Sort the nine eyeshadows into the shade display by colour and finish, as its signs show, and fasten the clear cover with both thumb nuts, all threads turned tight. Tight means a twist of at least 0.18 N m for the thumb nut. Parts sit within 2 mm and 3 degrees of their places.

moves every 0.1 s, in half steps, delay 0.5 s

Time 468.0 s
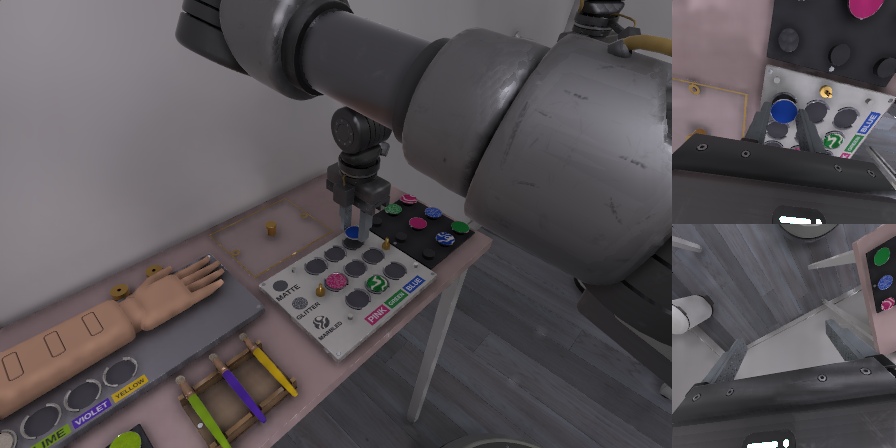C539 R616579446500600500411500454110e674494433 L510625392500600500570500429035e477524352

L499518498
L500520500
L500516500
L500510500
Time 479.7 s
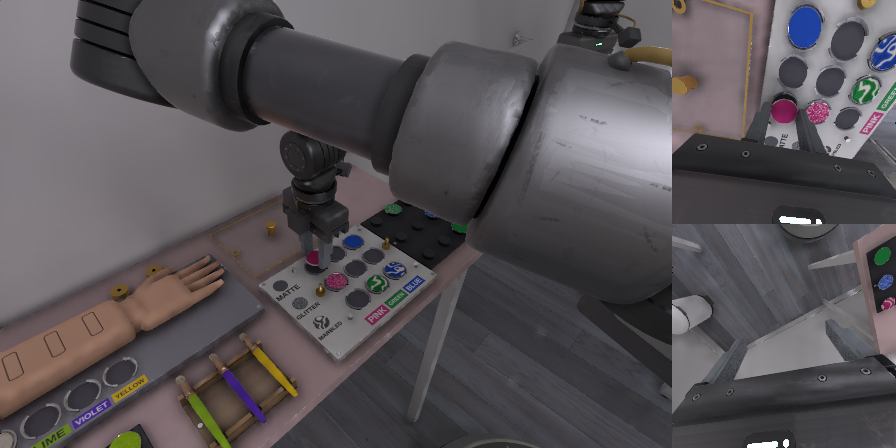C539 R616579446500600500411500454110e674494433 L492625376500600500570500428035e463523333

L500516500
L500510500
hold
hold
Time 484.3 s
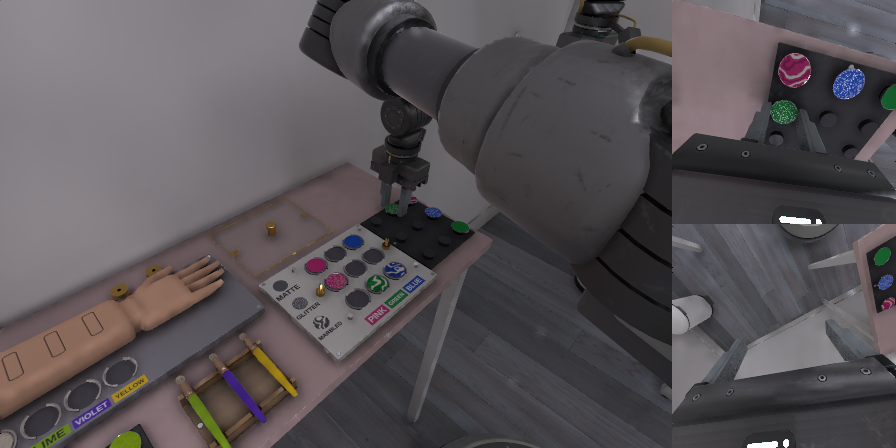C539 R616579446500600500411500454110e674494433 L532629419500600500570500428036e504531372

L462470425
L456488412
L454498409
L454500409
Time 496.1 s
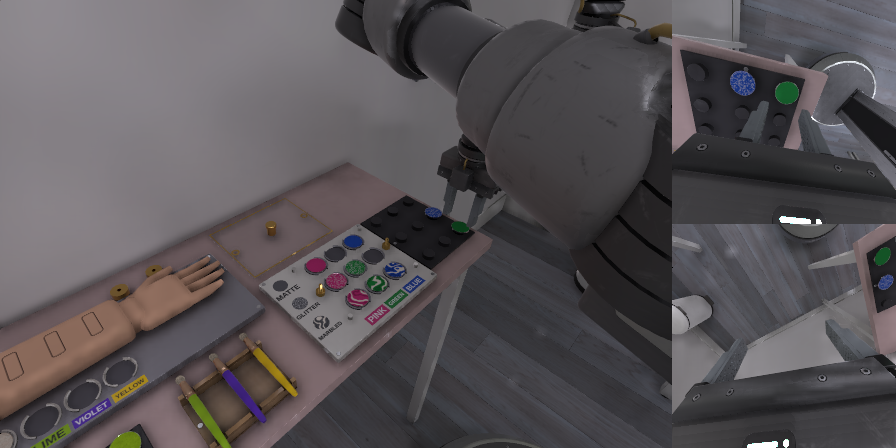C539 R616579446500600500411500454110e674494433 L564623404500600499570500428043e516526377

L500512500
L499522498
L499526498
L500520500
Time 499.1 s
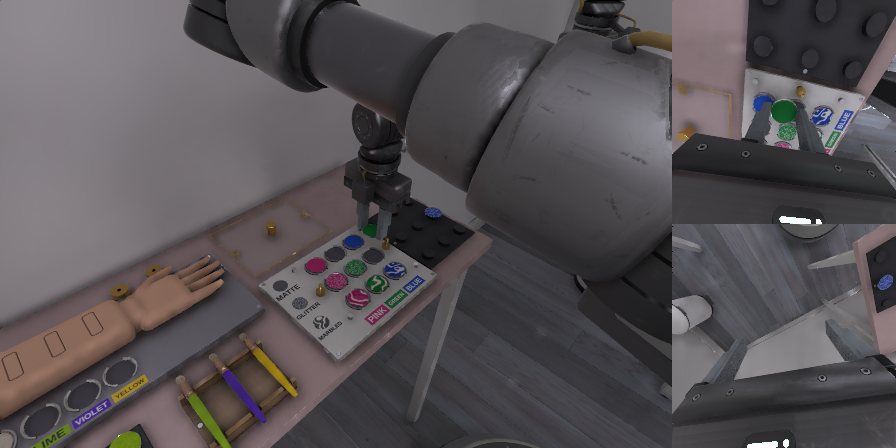C539 R616579446500600500411500454110e674494433 L512620388500600500570500428035e476521350

L500502500
hold
hold
L500510500
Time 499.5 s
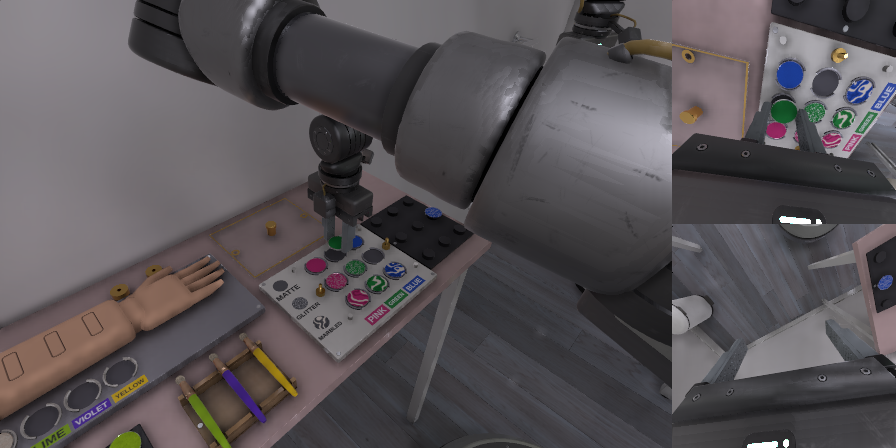C539 R616579446500600500411500454110e674494433 L501625384500600500570500428035e470523343

L500518500
L500522500
L500516500
L500510500
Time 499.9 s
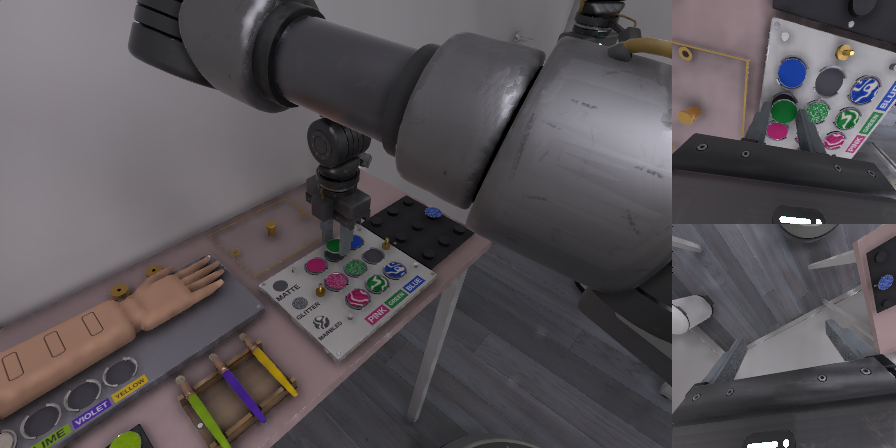C539 R616579446500600500411500454110e674494433 L501625384500600500570500428035e470523343

hold
hold
L500500500500500500507
hold
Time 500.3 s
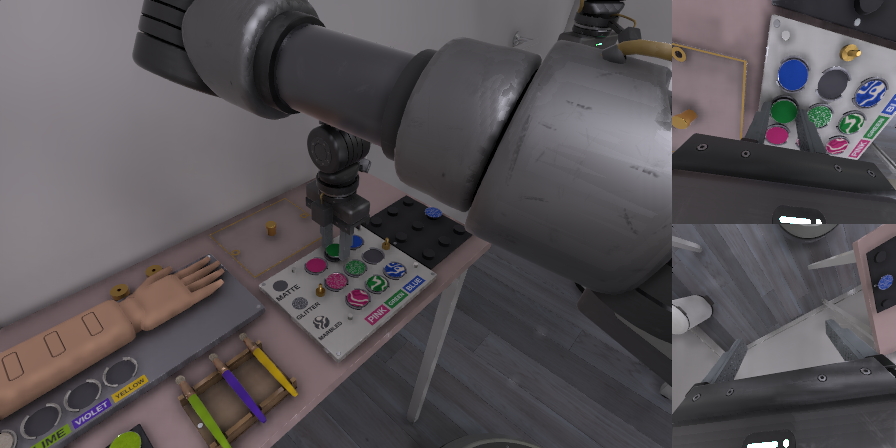C539 R616579446500600500411500454110e674494433 L501629384500600500570500428035e470526344

hold
hold
L502496499
L505480501
L514462508
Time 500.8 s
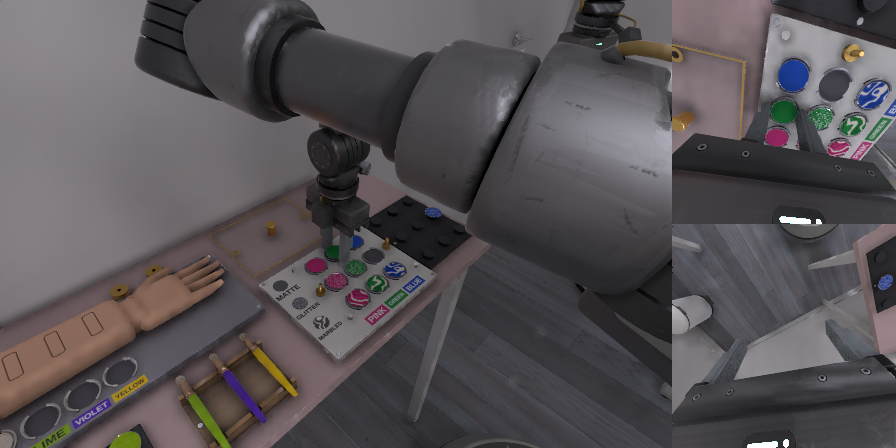C539 R616579446500600500411500454110e674494433 L501629384500600500570500428038e470526344

L542454526
L569460545
L591476557
L598490562
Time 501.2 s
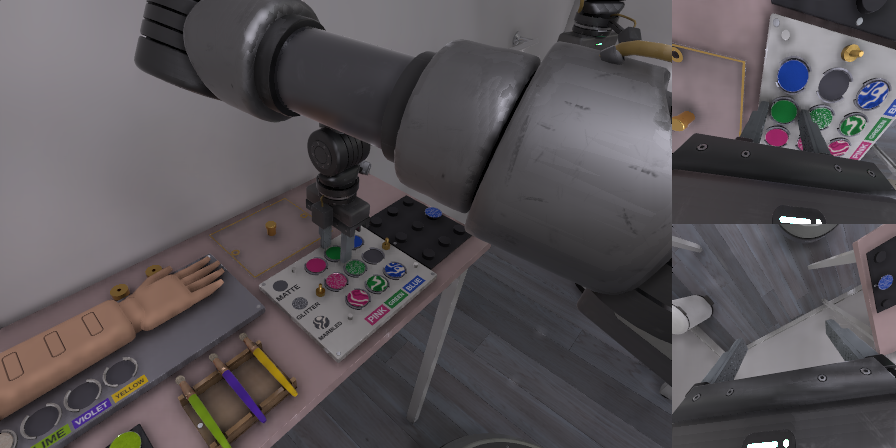C539 R616579446500600500411500454110e674494433 L501628384500600500570500428042e470525344

L600500561
L601500563e587502571
L600498561
L597498560
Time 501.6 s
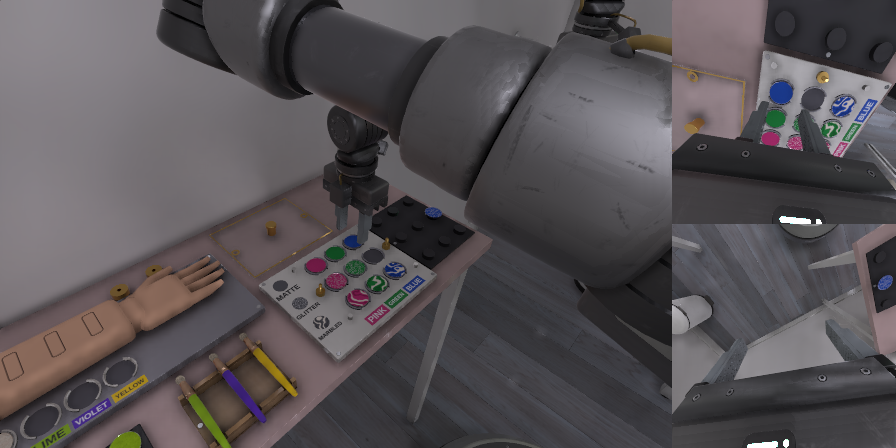C539 R616579446500600500411500454110e674494433 L513620392500600500570500428042e478521352

L597504560
L587510555
L563518539
L539522526
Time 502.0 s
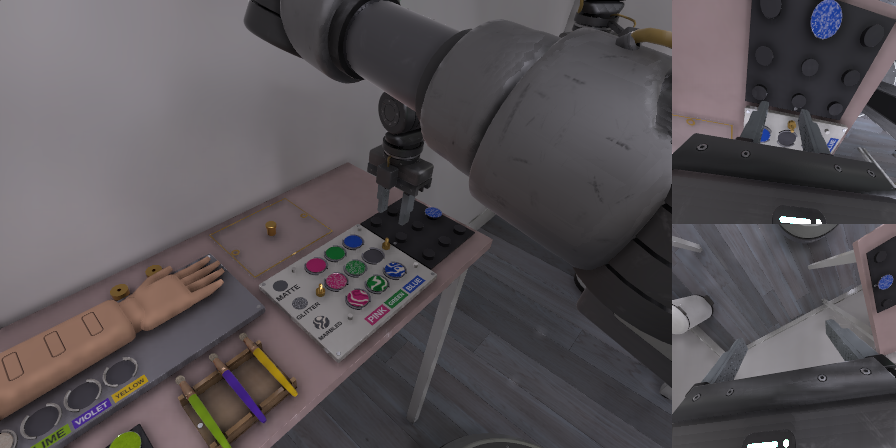C539 R616579446500600500411500454110e674494433 L533620404500600500570500428042e495522367

L515518510
hold
hold
hold
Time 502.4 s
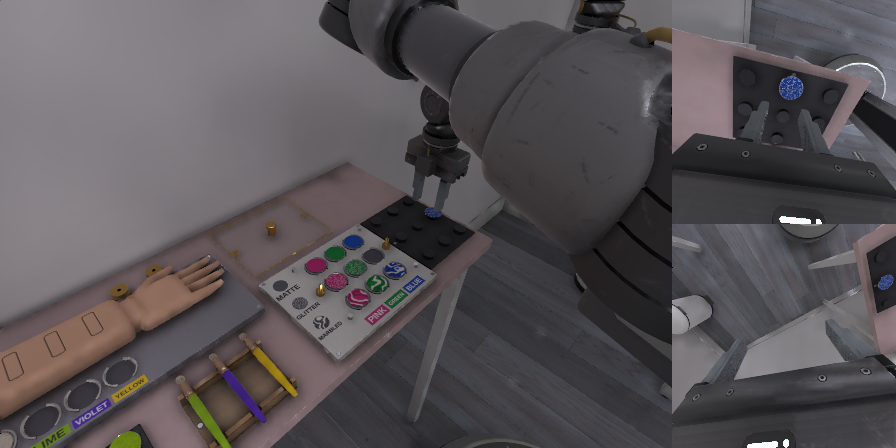C539 R616579446500600500411500454110e674494433 L551622415500600500570500428042e513525376

hold
L500510500
L500522500
L499526498
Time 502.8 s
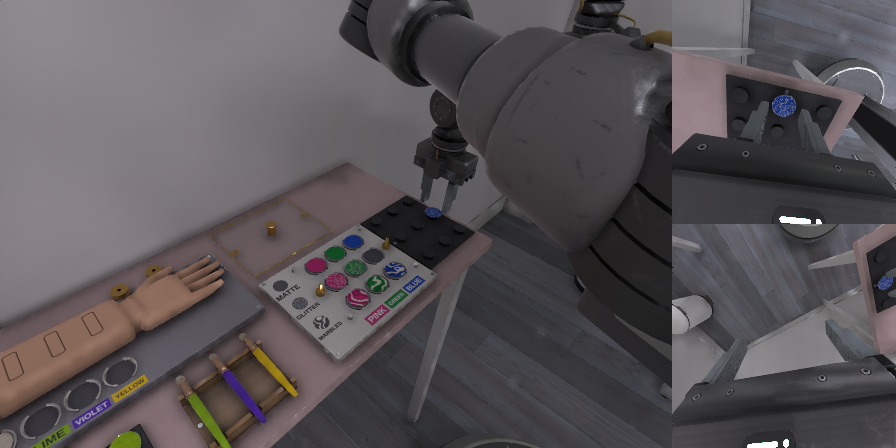C539 R616579446500600500411500454110e674494433 L553624417500600500570500428042e515527377

L500522500
L500512500
hold
hold
L502500499500500500490
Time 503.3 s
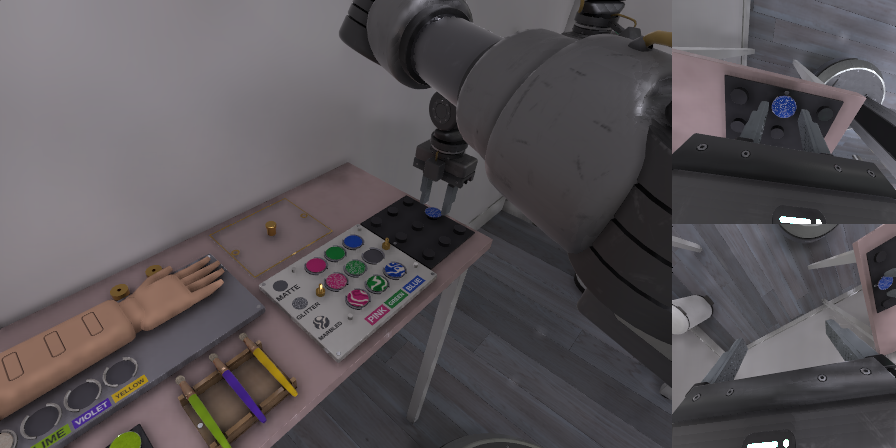C539 R616579446500600500411500454110e674494433 L553627416500600500570500428042e516530377

hold
L500500500
hold
L499496498
L495480496
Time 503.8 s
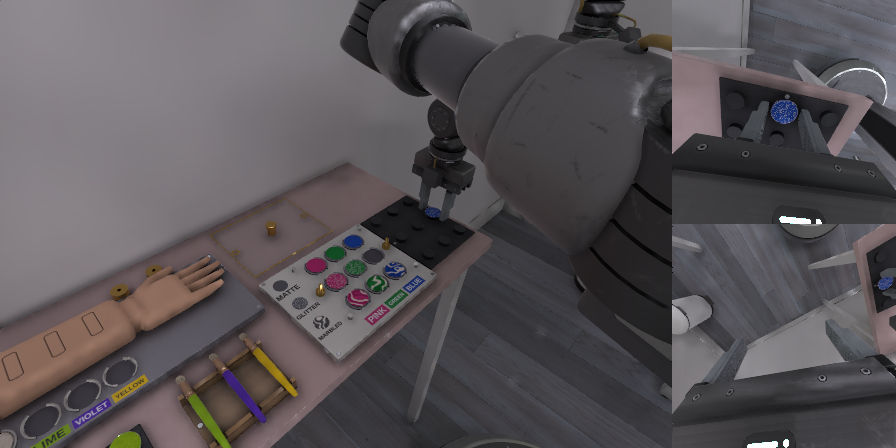C539 R616579446500600500411500454110e674494433 L553629416500600500570500428042e516531377

L488462488
L466454467
L444460443
L423474427
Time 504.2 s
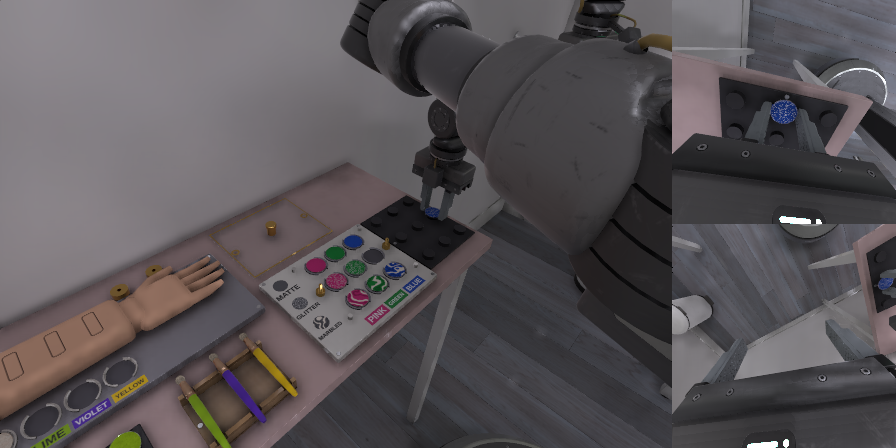C539 R616579446500600500411500454110e674494433 L553629416500600500570500428035e516531377

L416490420
L415500418e408486441
L419502420
L423506423
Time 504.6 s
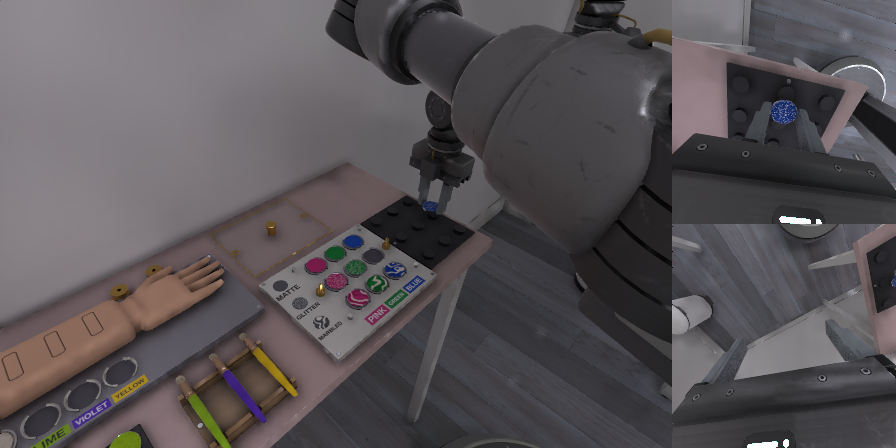C539 R616579446500600500411500454110e674494433 L547621410500600500570500428035e507525373

L429514429
L447522448
L472528473
L489520490
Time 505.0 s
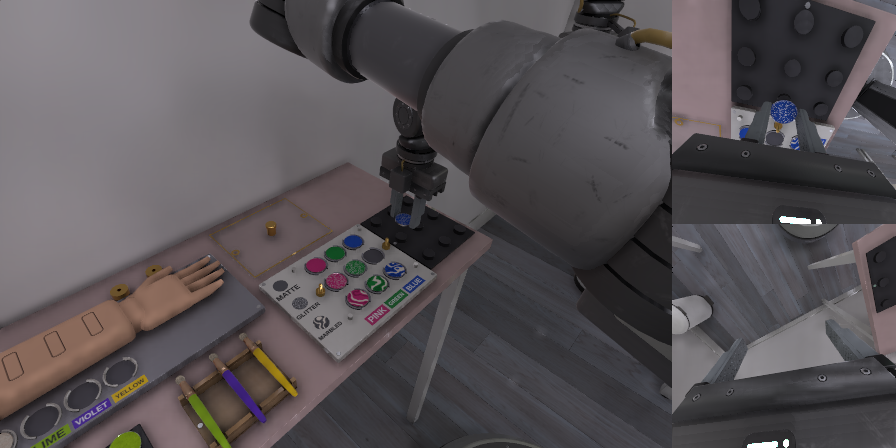C539 R616579446500600500411500454110e674494433 L530620394500600501570500428035e488521361

hold
hold
hold
L499500498
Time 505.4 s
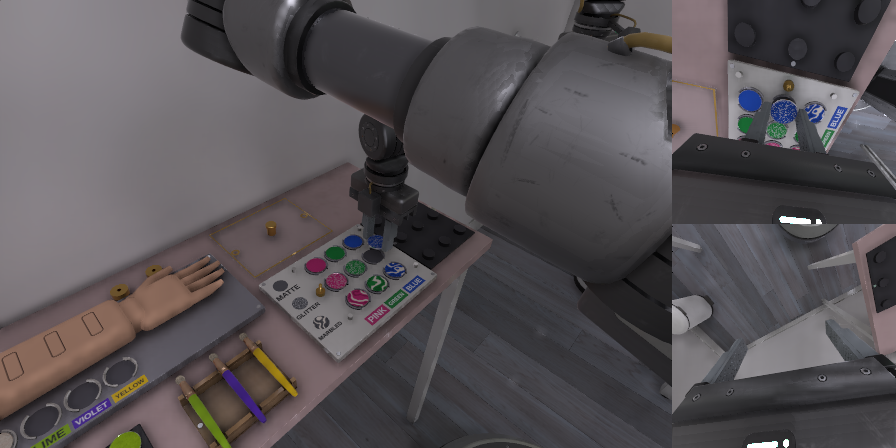C539 R616579446500600500411500454110e674494433 L519624383500600500570500428035e477524352

hold
L500502500
L502510499
L502518499
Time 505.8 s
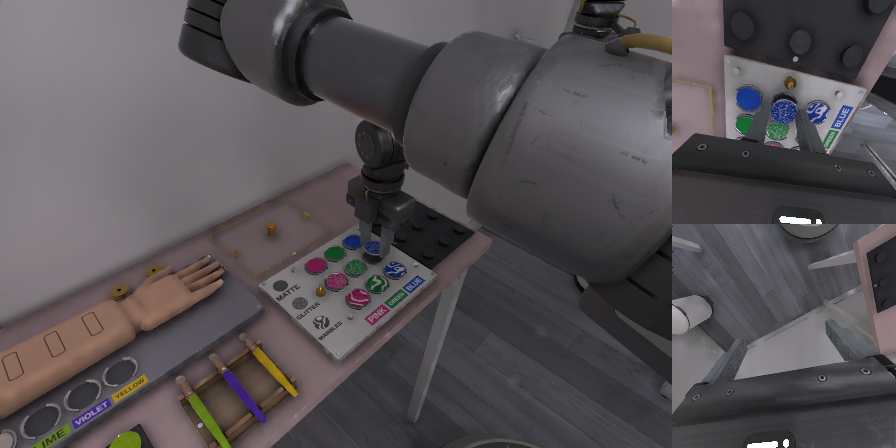C539 R616579446500600500411500454110e674494433 L519625383500600500570500428035e477525352

L500520500
L500518500
L500510500
hold
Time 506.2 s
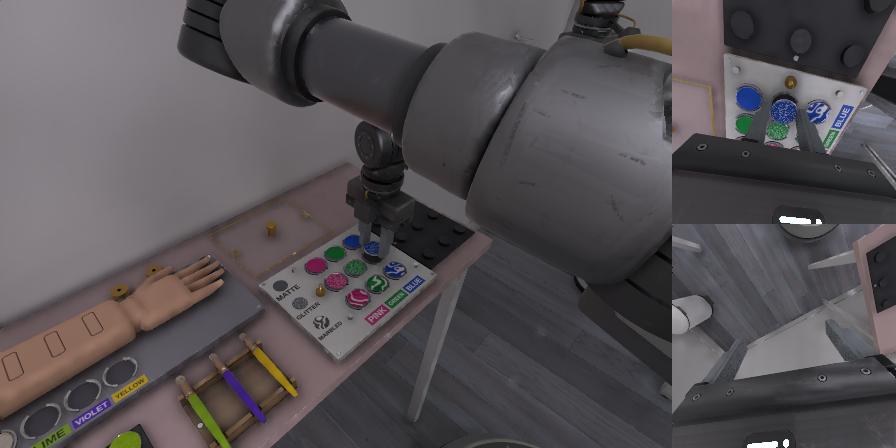C539 R616579446500600500411500454110e674494433 L519626383500600500570500428035e477525352

hold
L500500500500500500508
hold
hold
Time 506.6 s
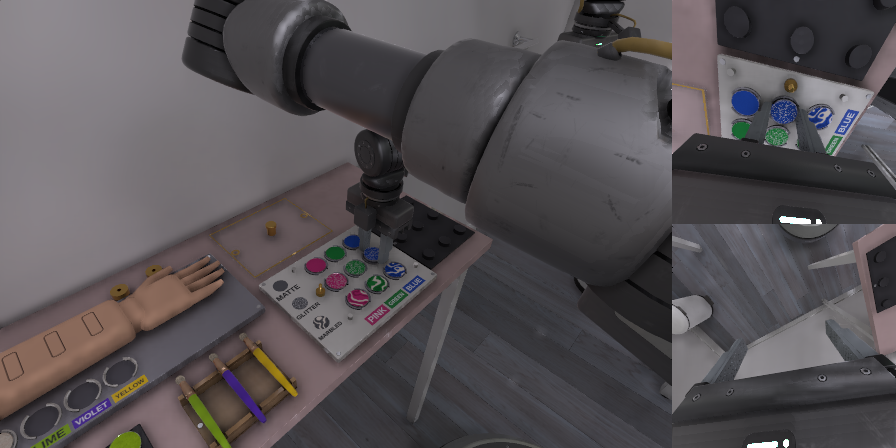C539 R616579446500600500411500454110e674494433 L519629383500600500570500428035e477528352

hold
L500496500
L497482499
L490464503
L468452512
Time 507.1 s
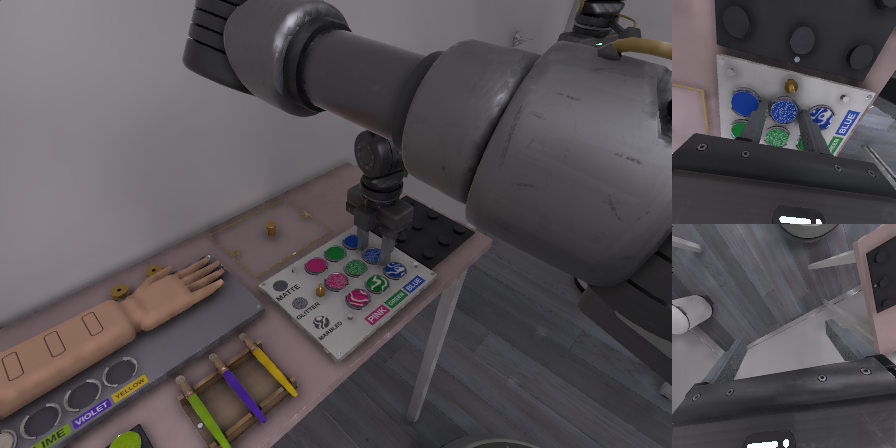C539 R616579446500600500411500454110e674494433 L519629383500600500570500428043e477528352

L441450522
L417466529e474468464
L405486532e476482468
L399498533e484492477
L398498536
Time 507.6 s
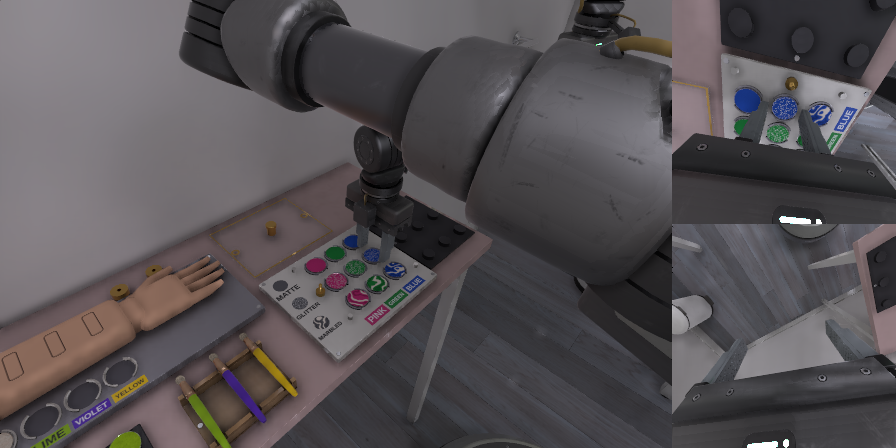C539 R616579446500600500411500454110e674494433 L517625384500600500570500428043e476524350

L400500535
L400500535
L403504533
L415508530
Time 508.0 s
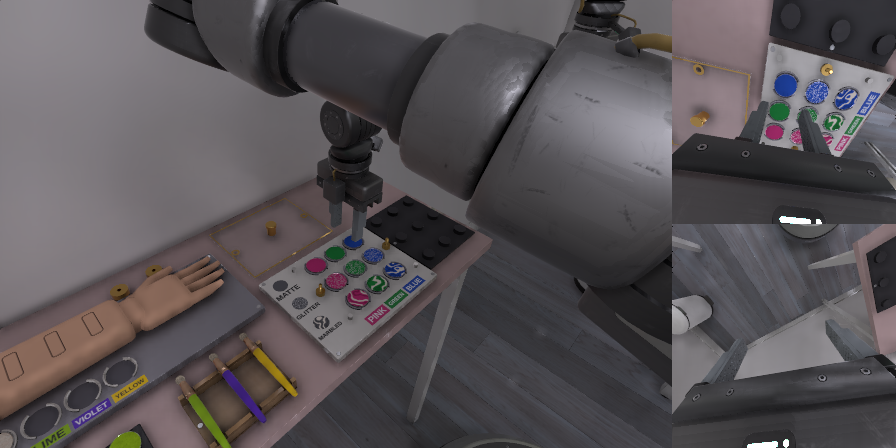C539 R616579446500600500411500454110e674494433 L500619389500600500570500428043e471520344

L438516521
L463518513
L485514507
hold
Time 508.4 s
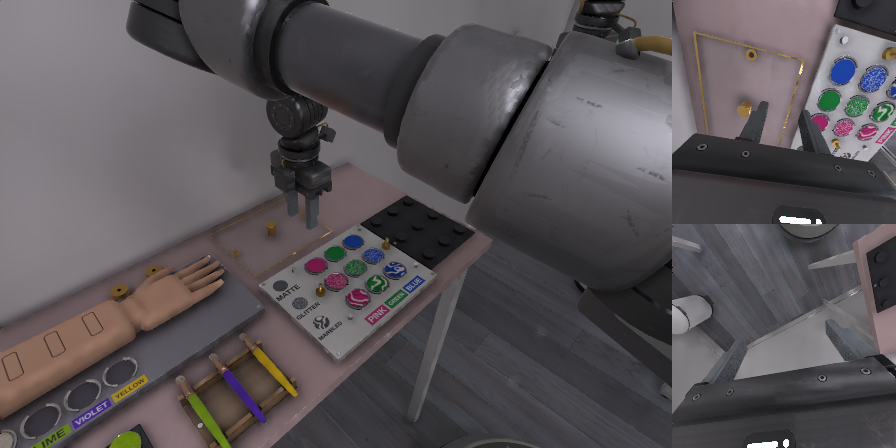C539 R616579446500600500411500454110e674494433 L480619396500600500570499428043e471521344

hold
hold
L502510499
L503520498
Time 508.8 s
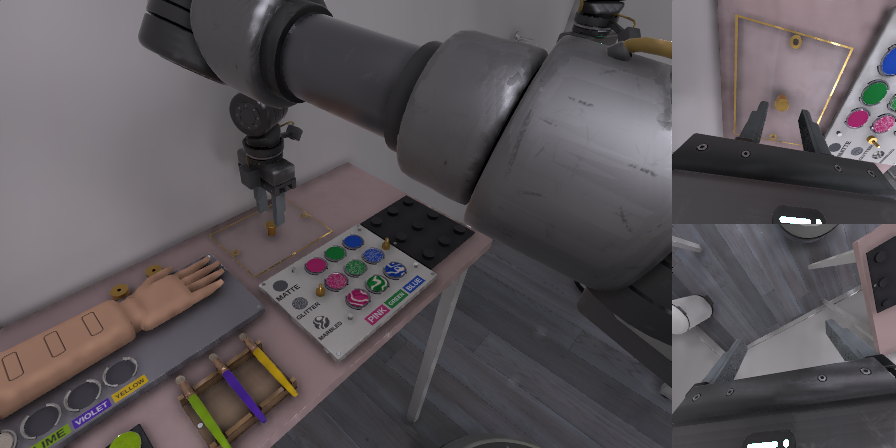C539 R616579446500600500411500454110e674494433 L469622400500600500570499428043e472524346

L503530498
L502532499e498532501
L500528500e496534500
L499520498e497522499
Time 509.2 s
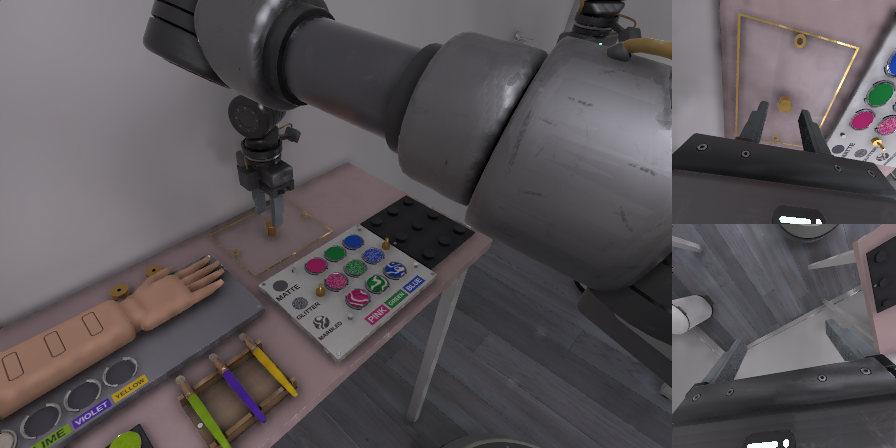C539 R616579446500600500411500454110e674494433 L468622401500600500570500428043e472524346

L500510500
hold
hold
hold
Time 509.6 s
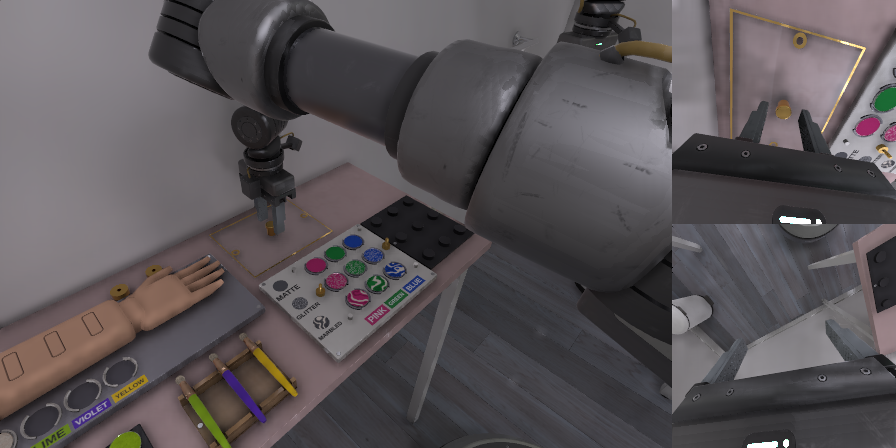C539 R616579446500600500411500454110e674494433 L469628401500600500570500428043e472530346

hold
L500500500500500500470
hold
hold
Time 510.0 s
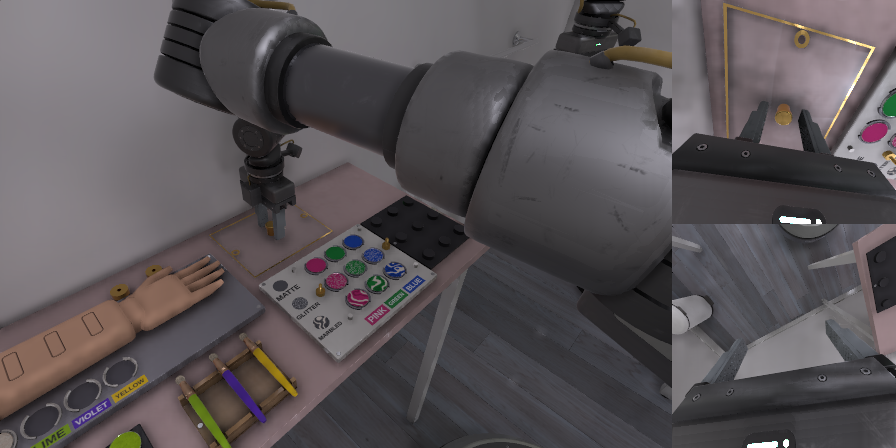C539 R616579446500600500411500454110e674494433 L469630400500600500570500428043e472531347

hold
hold
hold
L500492500
L500476500500500500490
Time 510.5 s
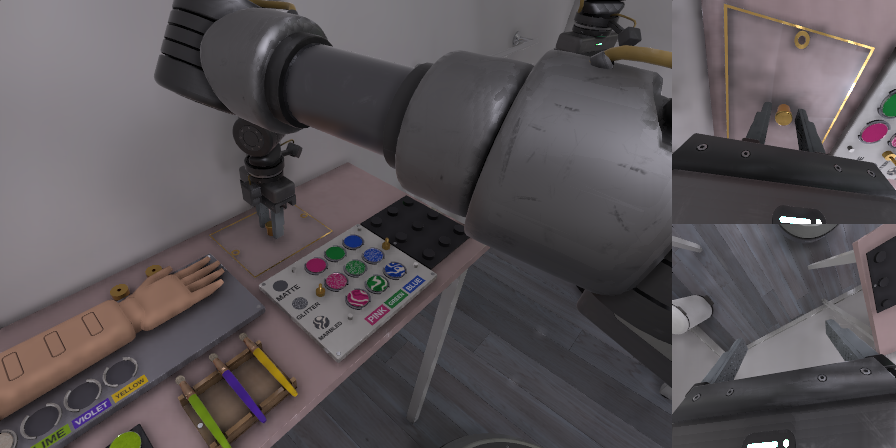C539 R616579446500600500411500454110e674494433 L469630400500600500570500428021e472531347

L505456497
L515440491
L531436479
L552448466
L569468456
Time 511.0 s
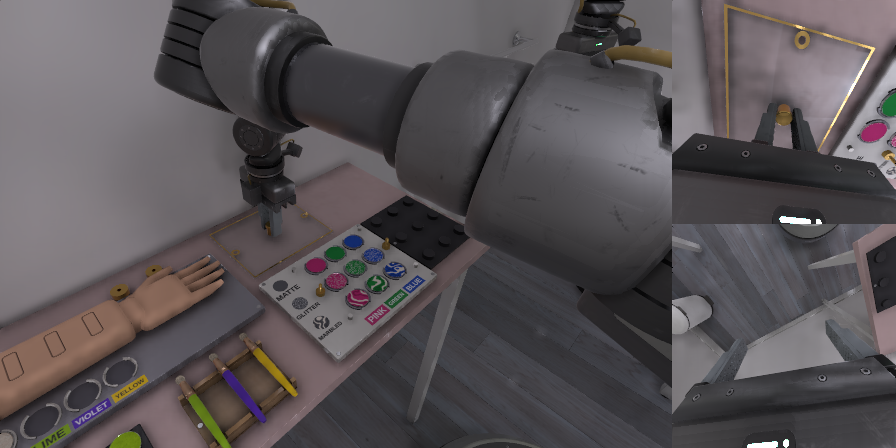C539 R616579446500600500411500454110e674494433 L469629401500600500570500428021e472530346

L576486452
L580496451
L581500449
L581500449e497496495
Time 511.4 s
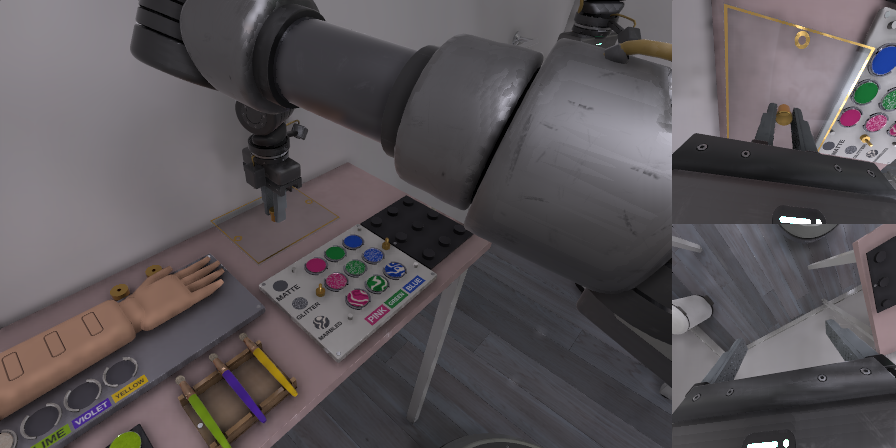C539 R616579446500600500411500454110e674494433 L475617397500600500570500428021e469522342

L579498450e501496502
L575502454e506502510
L567508460e509506515
L553516468
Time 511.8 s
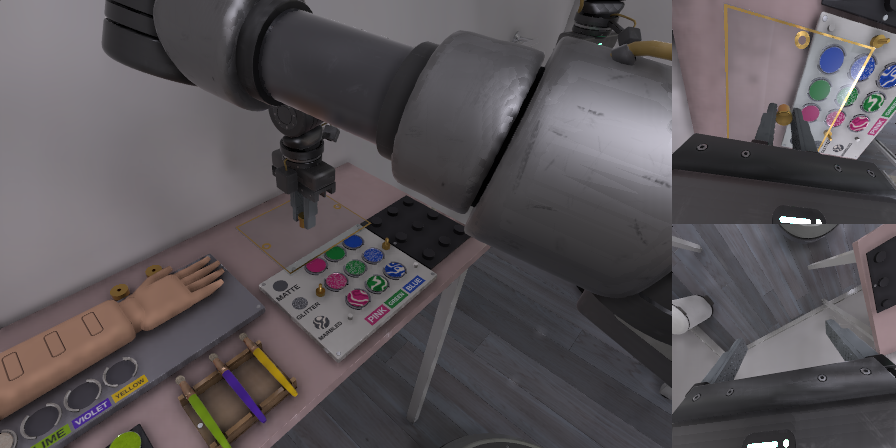C539 R616579446500600500411500454110e674494433 L491616387499600500570500428021e466521338

L531520479
L514516489
L505508497
hold
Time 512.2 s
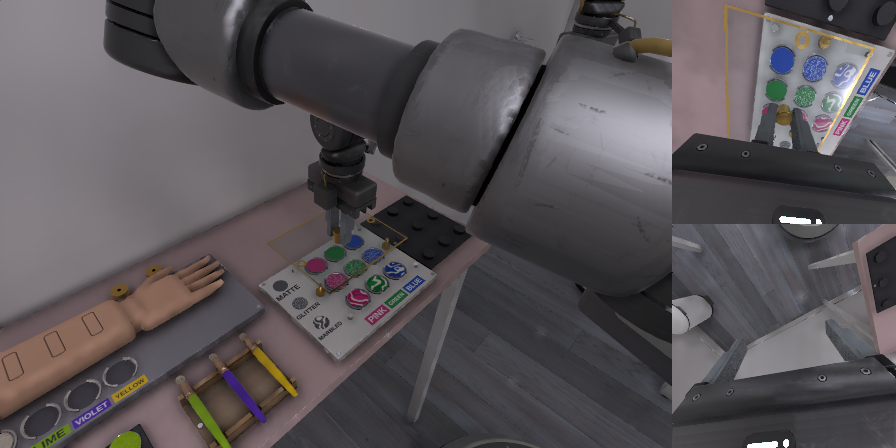C539 R616579446500600500411500454110e674494433 L506617378500600500570500428021e467521339

hold
hold
L500504500
L499510498
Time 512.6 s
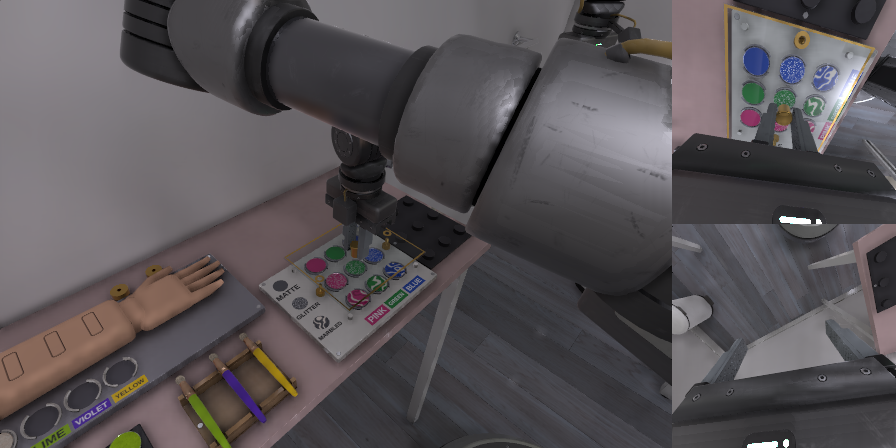C539 R616579446500600500411500454110e674494433 L510620375500600500570500428021e468523341

L499514498
L500514500
L500512500
L502512499
L502512499
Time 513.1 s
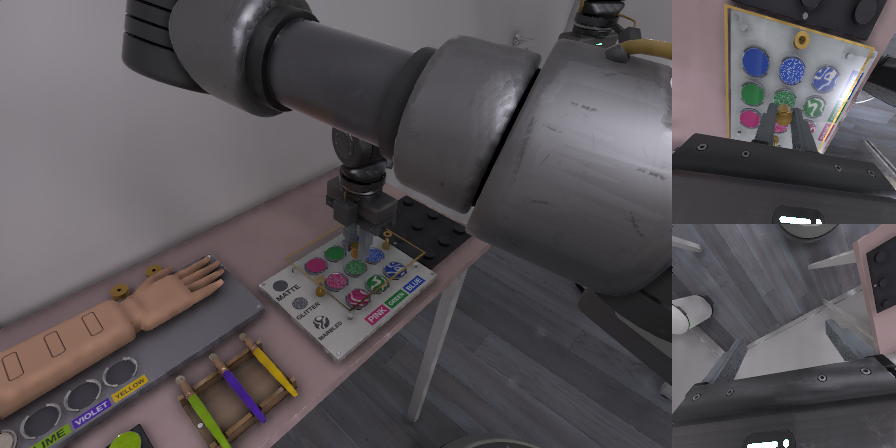C539 R616579446500600500411500454110e674494433 L510621375500600500570500428021e468524341

L500512500
L500508500
hold
hold
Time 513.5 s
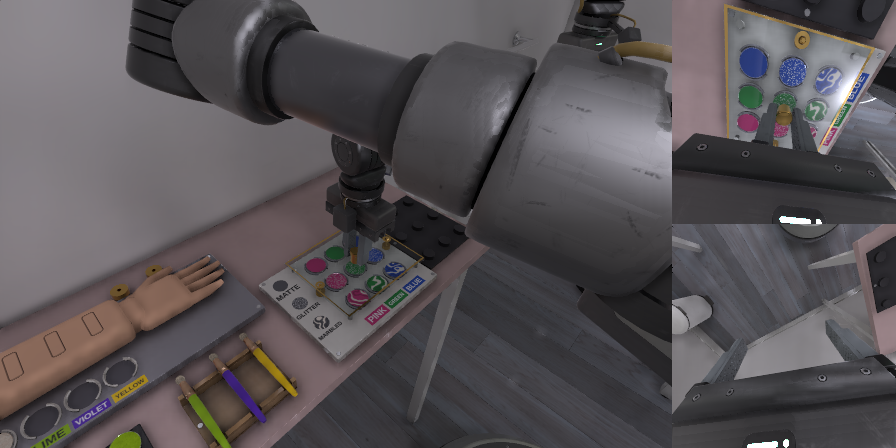C539 R616579446500600500411500454110e674494433 L510624375500600500570500428021e468526341

L500500500500500500522
hold
hold
hold
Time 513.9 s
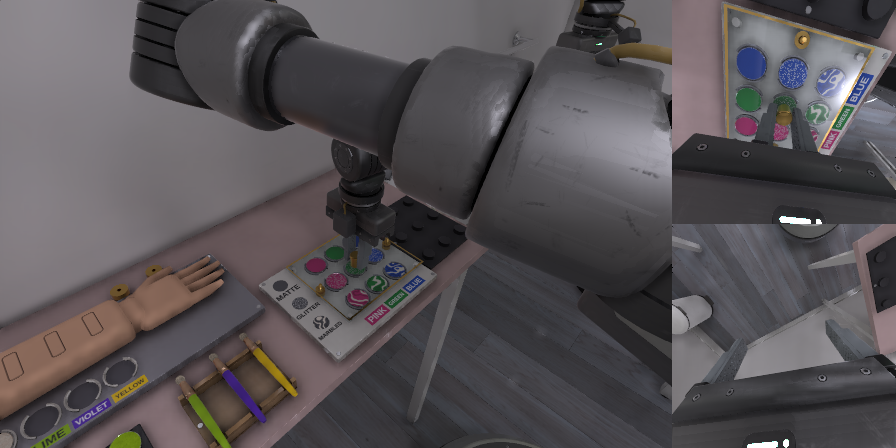C539 R616579446500600500411500454110e674494433 L510626375500600500570500428021e468528342

hold
hold
L499490498500496500500
L495470499500488500500
L484454496500464500500
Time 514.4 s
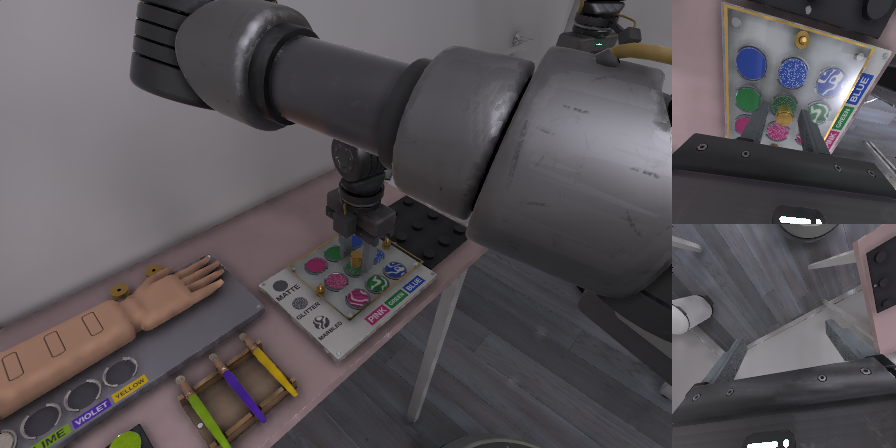C539 R616579446500600500411500454110e674494433 L510626375500600500570500428043e468528342

L470448493500432500500
L459458487500406500500e477472458
L453472489500394500500e476482456
L453486489500390500500e478494460
L452494490500388500500e478502460
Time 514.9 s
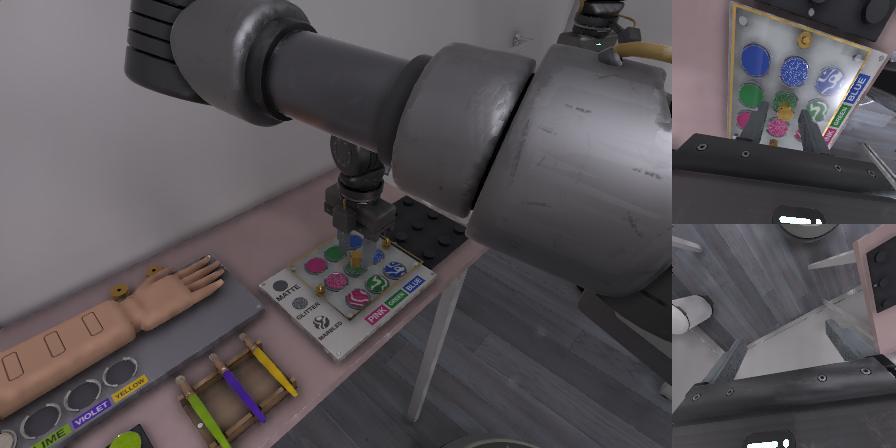C539 R616579446500600500411500454110e674494433 L509621374500600500577500436043e467524340

L453498489498390501500
L452500487497390499500
L453500489499390498500e486492466
L452500487500390500500e490484468
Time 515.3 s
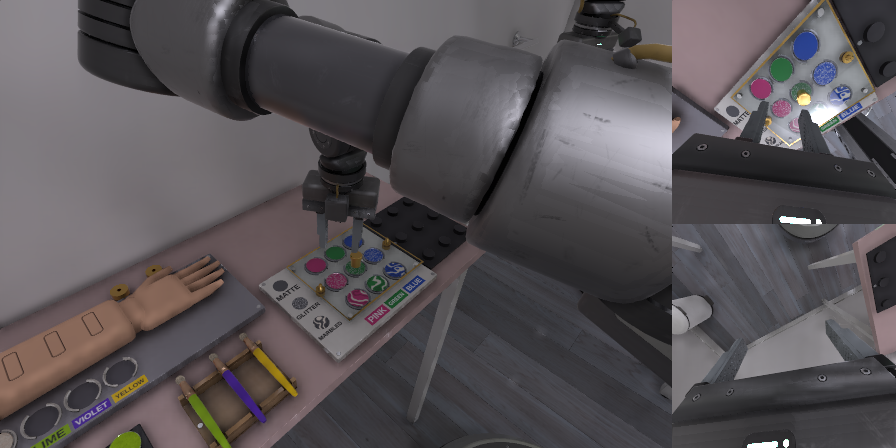C539 R616579446500600500411500454110e674494433 L500614372500600500600500502043e463521331

L453498489500390500500
L455500487500390500500
L453500489500390500500
L453500489500390500500
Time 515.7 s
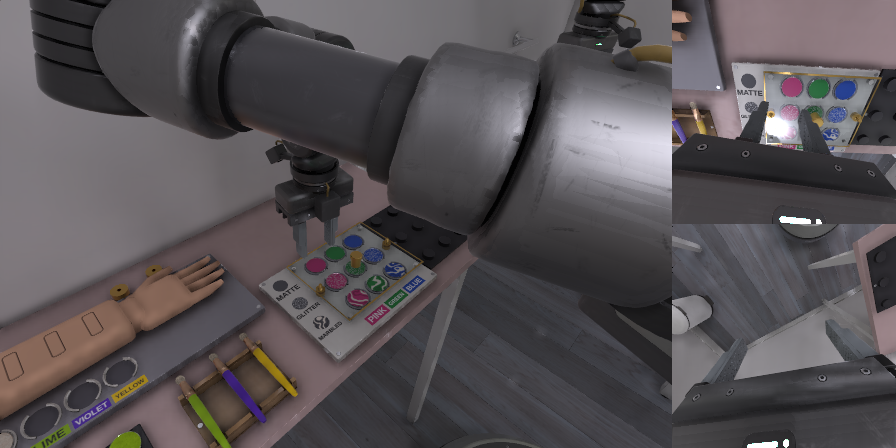C539 R616579446500600500411500454110e674494433 L490614370501600499570500571043e459521324

L453500489499388498500e490506468
L453500489499388498500e491502470
L453500491500390500500
L453500489500392500500e493504474
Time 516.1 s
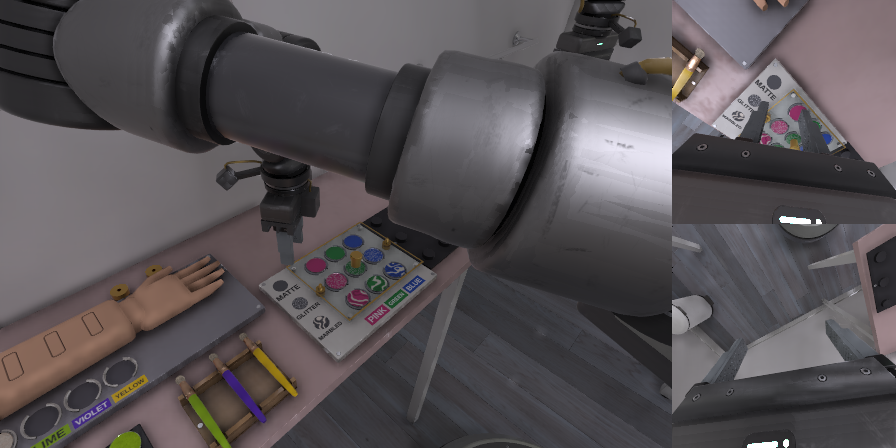C539 R616579446500600500411500454110e674494433 L481614367501600501500499600043e456522316

L452500490500390500500e496496481
L447500490500390500500e497496483
L442500493500390500500e496500481
L431502495500390500500
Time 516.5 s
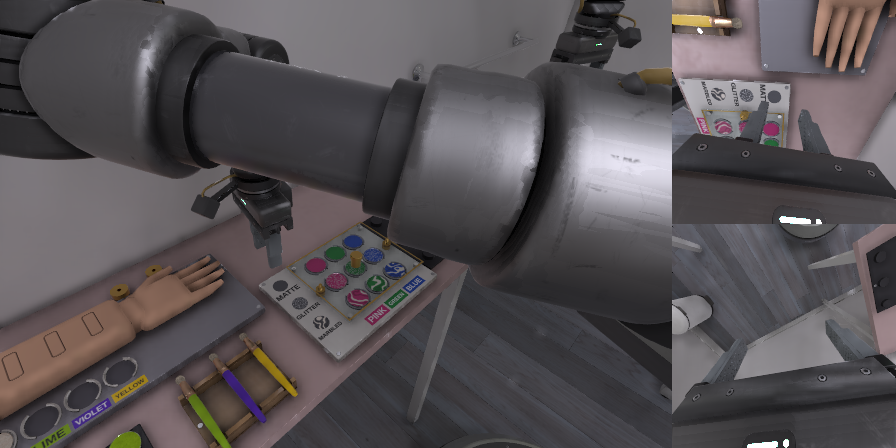C539 R616579446500600500411500454110e674494433 L471614365502600501429500571043e454523310

L417498501500396500500
L402500508500406500500
L391502517500428500500
L389502525499456503500
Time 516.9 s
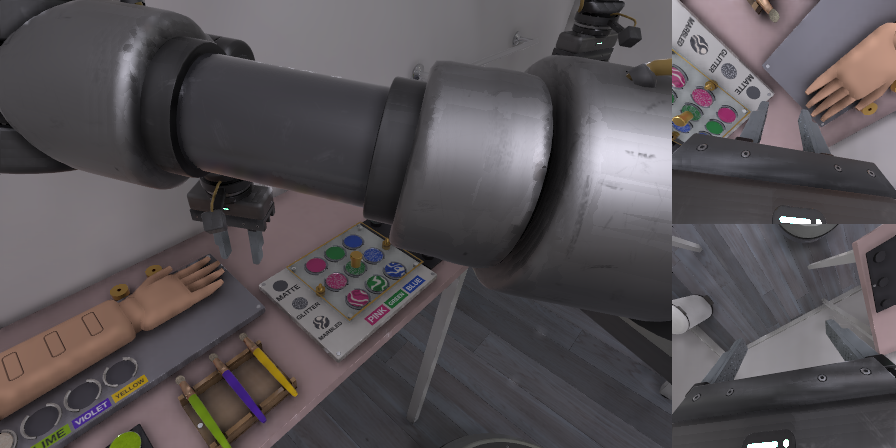C539 R616579446500600500411500454110e674494433 L460614363500600502400500501043e454523306

L394512529499476503500
L405528529501488502500
L427540523501494502500
L458544511
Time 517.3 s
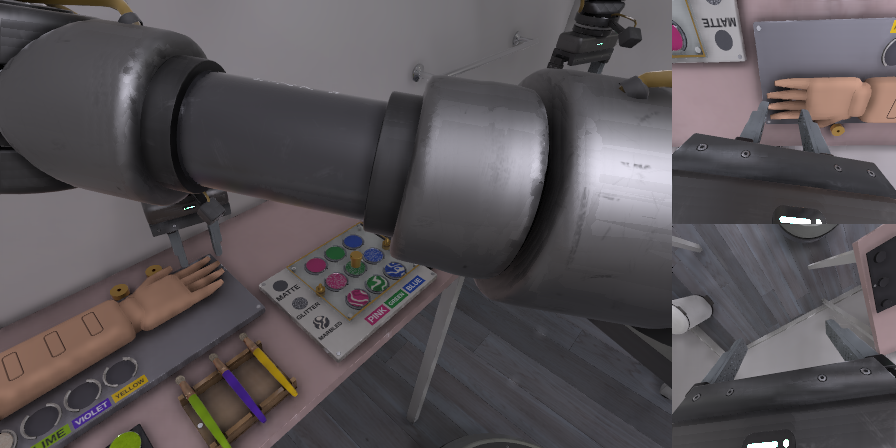C539 R616579446500600500411500454110e674494433 L441614365500600502420501441043e454526307

L484534505499500503500
L497516502
hold
L501500502
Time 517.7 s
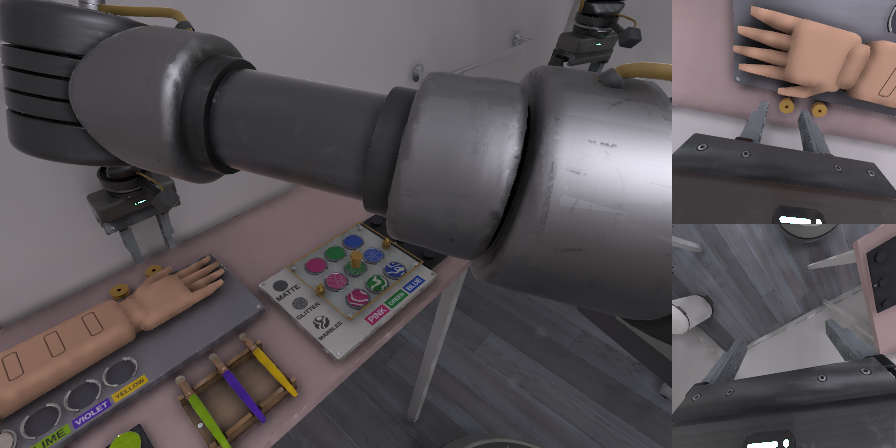C539 R616579446500600500411500454110e674494433 L422619370499600502428501430043e458531322

hold
hold
hold
L503508498499500498500
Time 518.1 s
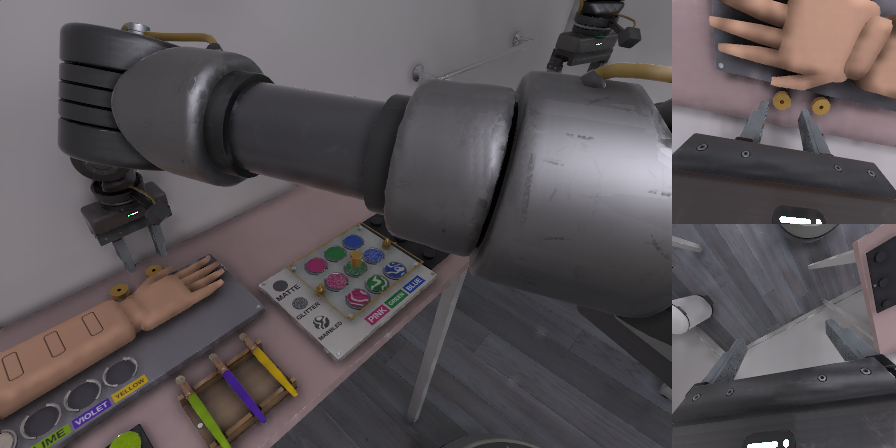C539 R616579446500600500411500454110e674494433 L420624370498600501429500430043e459534326

L506520499
L506532499498500497500
L504534500
L503530501
